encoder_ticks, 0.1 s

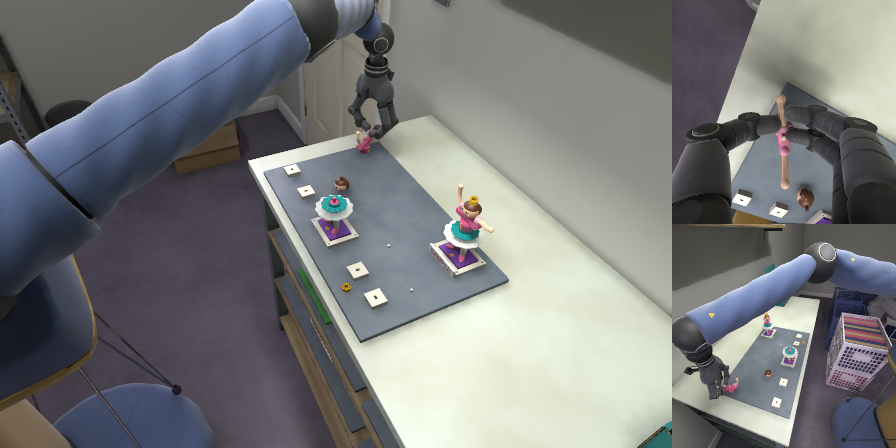R joints 106 -9 -131 49 -65 40 -134, 976 122 62, 0 1 -100, 27 -96 -1, 3, tips 0 -15 158, 15 9 159, -15 13 160. Torso joints 600. Camera 252 -729 764, 42 59 -69, 82 -57 1
3256,1948,560,2607,1311,2501,523,3,0,-15,158,15,9,159,-15,13,160,600

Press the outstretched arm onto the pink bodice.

3259,1956,568,2619,1315,2492,528,0,0,-8,155,15,7,159,-15,5,156,600
